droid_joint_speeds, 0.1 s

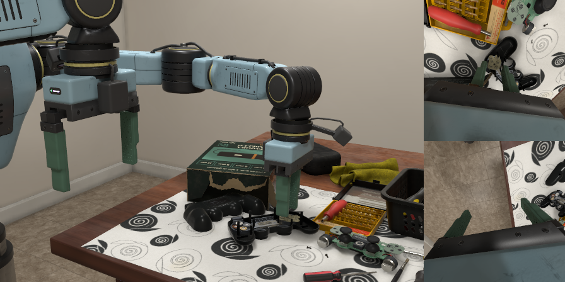R joints 106 21 -90 83 -76 97 -117, 480 -79 172, 0 0 -100, 0 100 0, 110. L joints 89 21 -89 44 91 -89 -155, 618 228 37, 1 -4 -100, 2 -100 4, 33. Torso joints 111. Camera 904 -483 364, -51 82 -27, 85 53 0

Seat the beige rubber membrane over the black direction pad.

[0.00, 0.01, 0.00, 0.01, 0.00, 0.00, 0.00, 0.00, 0.09, 0.01, 0.04, 0.02, 0.01, -0.11, 0.01, 0.70, 0.000]
